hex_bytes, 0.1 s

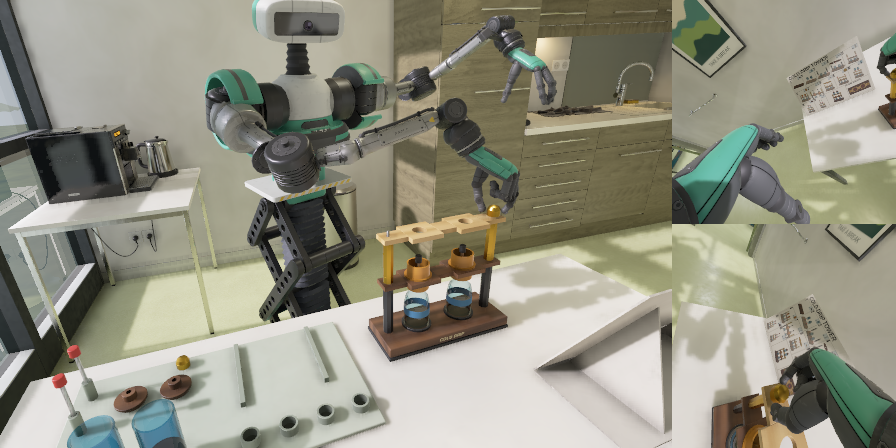R 323 290 756, -1 100 0, 93 1 -37, 17, tips 14 25 124, 17 69 125, 7 45 69, -10 41 62, -22 41 56. L 520 104 1097, 0 100 0, -61 0 79, 96, tips 15 12 123, 21 -106 124, 4 -106 125, -13 -107 122, -28 -104 102. Base. Camera 1309, -2 38 92, 100 5 0

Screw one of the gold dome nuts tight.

800800800800800800E777D38268028307DF801800800800800800800800800800800800800800800800000800800800800800800800800800800800800800800800800800800
